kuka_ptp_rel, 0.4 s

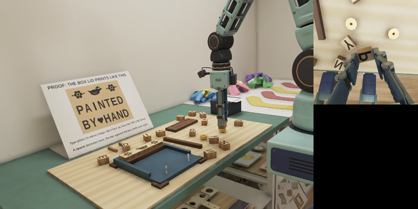R joints 20 13 6 131 -3 36 -30, 368 -89 92, 0 -1 -100, 32 -95 1, 33. Torso joints 294. Base. Camera -134 728 379, 70 -68 -22, -71 -70 -8

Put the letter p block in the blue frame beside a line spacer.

PTP_REL {A1 -16.55, A2 1.95, A3 -3.64, A4 -3.80, A5 1.36, A6 1.82, A7 51.11}
GRIP(27.1)
